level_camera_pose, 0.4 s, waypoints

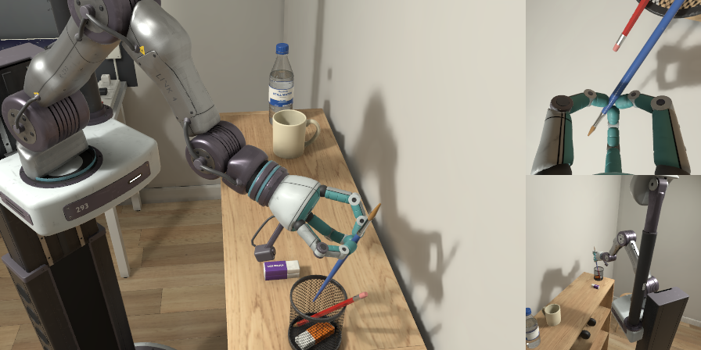R 125 425 445, 83 33 -45, 48 -1 87, 8, tips 0 -13 111, 9 5 110, -8 5 109. Camera 1679, 0 58 81, 100 0 0
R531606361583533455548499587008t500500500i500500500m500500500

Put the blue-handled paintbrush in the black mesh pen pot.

R531616361582533454549498587000t500502499i499499499m500499499
